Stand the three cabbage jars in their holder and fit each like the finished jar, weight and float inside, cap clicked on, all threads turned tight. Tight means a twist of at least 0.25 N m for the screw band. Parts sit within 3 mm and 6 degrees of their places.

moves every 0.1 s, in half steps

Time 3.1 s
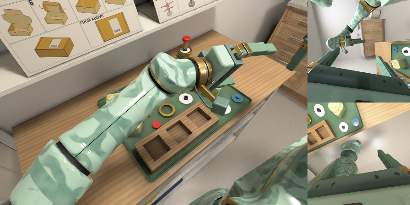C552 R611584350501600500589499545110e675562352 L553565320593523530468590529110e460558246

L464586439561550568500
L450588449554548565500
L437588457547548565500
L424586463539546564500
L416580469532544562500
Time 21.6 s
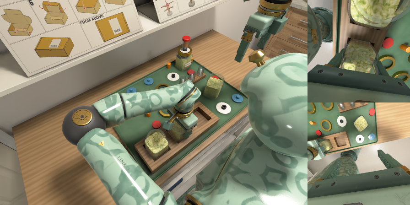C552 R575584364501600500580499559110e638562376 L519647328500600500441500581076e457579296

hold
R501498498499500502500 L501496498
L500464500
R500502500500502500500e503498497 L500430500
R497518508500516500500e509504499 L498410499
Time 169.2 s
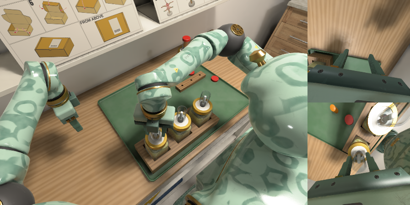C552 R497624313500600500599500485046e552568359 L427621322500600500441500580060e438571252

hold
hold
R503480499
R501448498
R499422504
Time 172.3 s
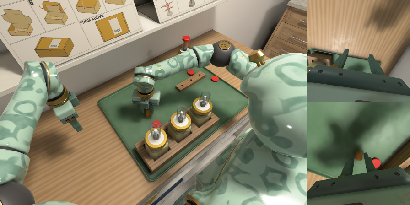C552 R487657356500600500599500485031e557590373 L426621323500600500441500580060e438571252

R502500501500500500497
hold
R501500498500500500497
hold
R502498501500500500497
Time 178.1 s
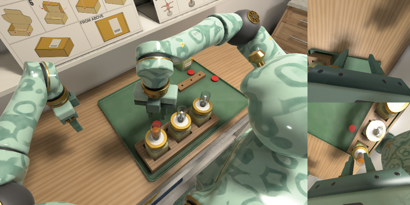C552 R499610323501600503599500483030e558559359 L426621322500600500441500580060e438571252

R524522601518508498500
R526532602523512495500
R527540600527514495500
R529548599530516493500
R530552597530516491500
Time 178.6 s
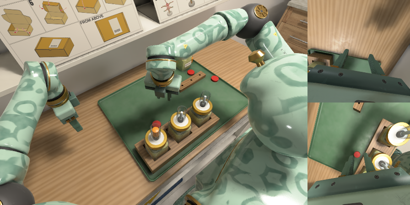C552 R506621350507597525596500472030e567559367 L427621323500600500441500580060e438571252

R528552596529514491500
R526552596526512492500
R525554593521510495500
R523554593516508495500e510532527
R520552594512506496500
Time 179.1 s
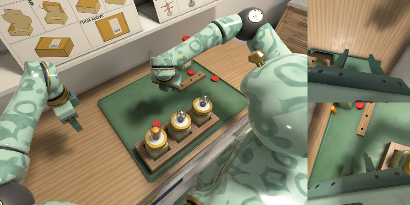C552 R513636376517589542593500463030e570563372 L427621323500600500441500580060e438571252

R519554593508504496500
R514550594507502498500
R511544597504502499500
R508536600
R506530606502500501500
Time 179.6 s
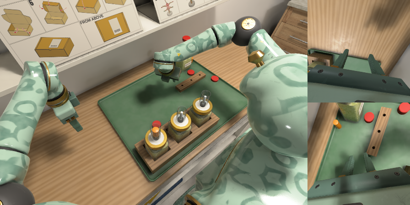C552 R517648403520587544592499461030e573573379 L427621323500600500441500580060e438571252

R501522606504500501500
R499516608
R495510606502500501500
R494506604
R492502590
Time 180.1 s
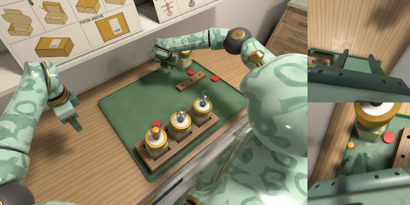C552 R516652432520587545592499460030e571583381 L427621323500600500441500580060e438571252

R492500571
R494498540
R497496514
R497498501
R498498499
hold
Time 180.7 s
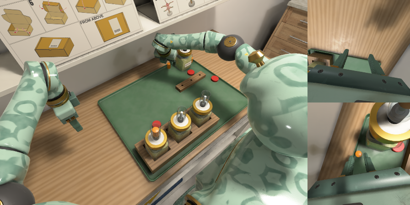C552 R516652439520587546592500460030e566589379 L427621323500600500441500580060e438571252

hold
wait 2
R506512508
R511526518
R511528518
R506520513
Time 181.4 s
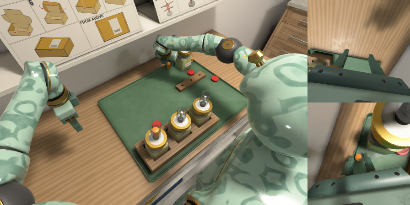C552 R517655442520587546592500460030e566592380 L427621323500600500441500580060e438571252

R502510505
R502502501
hold
R503498499500500500497
R501498498
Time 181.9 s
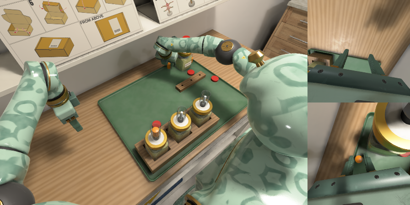C552 R517657443520587546592500460030e566593380 L427621323500600500441500580060e438571252

R500498500500500500497
R500498500500500500497
R501498498500500500497
R501498498500500500497
R502498501500500500497
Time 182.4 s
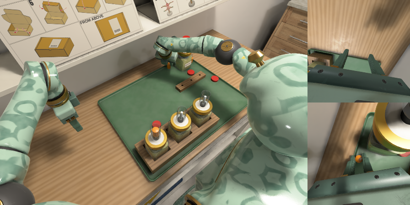C552 R517657443520587546592500460021e566593379 L427621323500600500441500580060e438571252

hold
R501496496
R507474486502504501500
R515452469502510501500
R530462438500518500500
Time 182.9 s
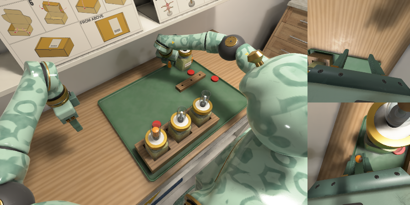C552 R518652440521586546590501457021e569588381 L426621323500600500441500580060e438571252

R544484409498526499500
R551492395498532499500
R548490392498532499500
R545488389498534499500e527470503
R542484392498536499500e519474500
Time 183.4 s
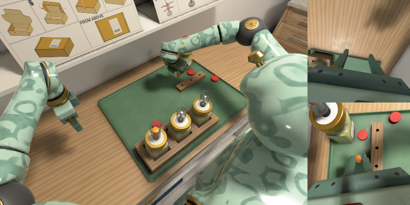C552 R530649413532587538576501435021e580575383 L427621322500600500441500580060e438571252

R535478392499538497500e506476494
R528474393497540497500
R516468400496540499500
R507462405498540499500
R498454413498540499500
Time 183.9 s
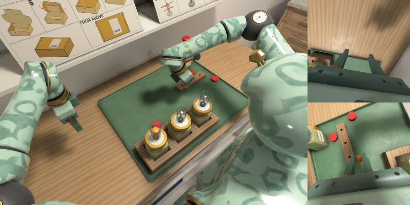C552 R536642388542587526551501414021e580569381 L427621323500600500441500580060e438571252

R490448420498540499500
R486446425498540499500
R484446429498540499500
R485444433498538499500
R486442438498538499500
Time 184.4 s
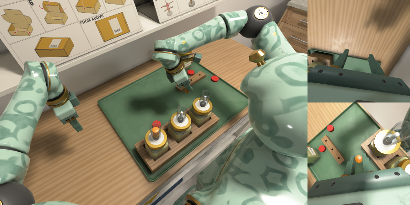C552 R532626366549587507513501401021e575563376 L427621323500600500441500580060e438571252

R487442440498538499500
R486442442498538499500
R485442446498538499500
R485442446498540499500
R485448444500538500500
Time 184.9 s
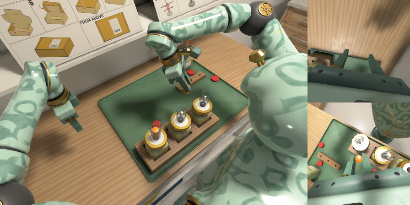C552 R528611351548587488477500403021e572559371 L426621323500600500441500580060e438571252

R484456442501538498500
R480466436499538497500e484516499
R479474433498538499500e480526504
R478488435498534499500e479532505
R481498438500530500500e477534505
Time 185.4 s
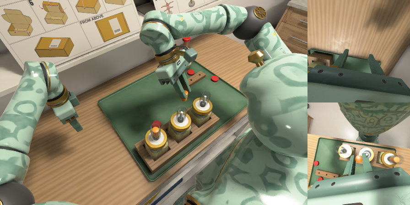C552 R522602334542587473445500416021e568563370 L426621323500600500441500580060e438571252

R488502460500520500500
R495502484
hold
hold
hold
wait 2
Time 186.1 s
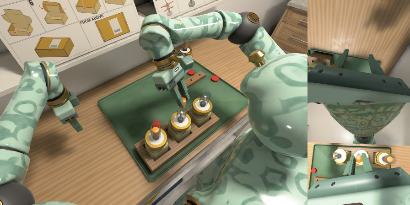C552 R520603329539587469438500422021e566566371 L427621323500600500441500580060e438571252

R505508498
R506518496
R503526497
R503530499
R502528501
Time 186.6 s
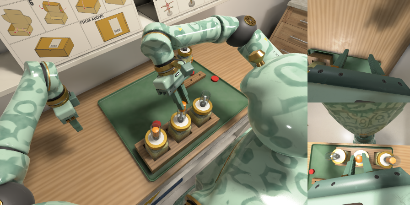C552 R521608328539587469438500422021e565570373 L426621323500600500441500580060e438571252

R500522500
R501512498
hold
hold
R502498501500500500508
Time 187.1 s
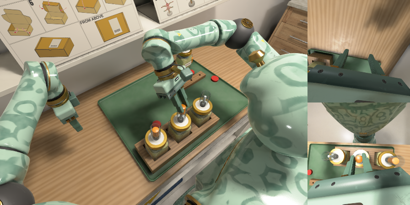C552 R521611328539587469438500422021e565572374 L427621323500600500441500580060e438571252

hold
hold
R501500498
hold
hold
hold
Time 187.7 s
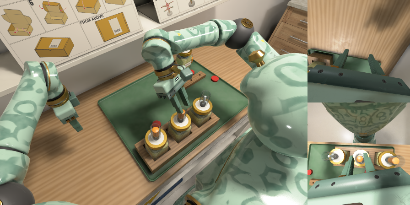C552 R521612329539587469438500422029e565572374 L427621323500600500441500580060e438571252

R498500495509500511500
R494502492517500523500
R493502489522500529500
R493500491522500529500
R493500491522502527500
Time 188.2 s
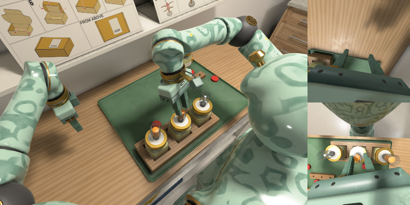C552 R519612327522596483438500421029e567570374 L427621322500600500441500580060e438571252

R493500491521502526500
R493500491521500526500
R494500492519500524500
R496502494512500515500
R499506497504500506500
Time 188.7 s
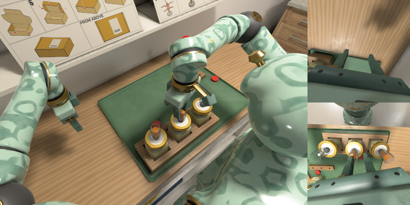C552 R517612325501600500438500422029e569567374 L427621322500600500441500580060e438571252

R500510500
R500514500
R502516501
R502518501
R500512500
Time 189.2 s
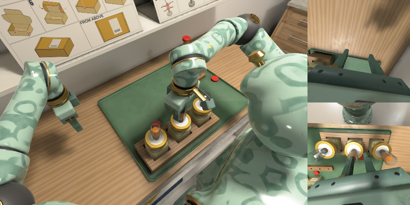C552 R517616325500600500438500422029e569569375 L427621323500600500441500580060e438571252

R500506500
R501502498
R501502496
R501502496
R503502497
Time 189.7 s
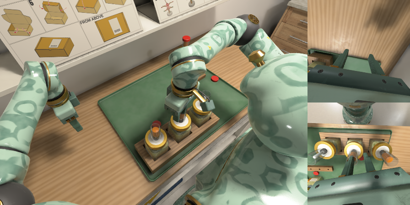C552 R517617325500600500438500422029e568569375 L427621323500600500441500580060e438571252

R503502497
hold
hold
R501498498
R501494498
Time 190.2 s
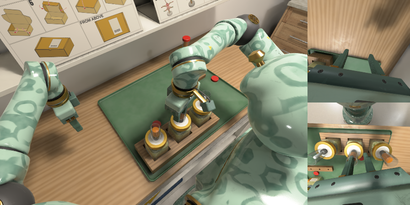C552 R517617324500600500438500422029e568569375 L427621323500600500441500580060e438571252

R500486500
R499476502
R502472501
R505472504
R515476531
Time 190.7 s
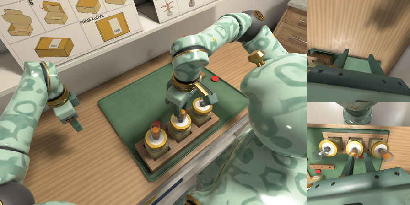C552 R517610326500600500438500422029e570566374 L426621322500600500441500580060e438571252

R527482562501498503500
R536492585503496503500
R541500595504494506500
R542508599504492506500
R542516599504492506500
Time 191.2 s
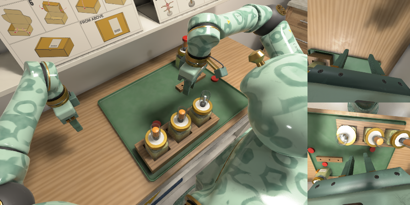C552 R528610350496600502442499419029e590566383 L427621322500600500441500580060e438571252

R542524599506492506500
R541530597507490509500
R539532594507488509500
R538534593507490509500
R537536595507490509500
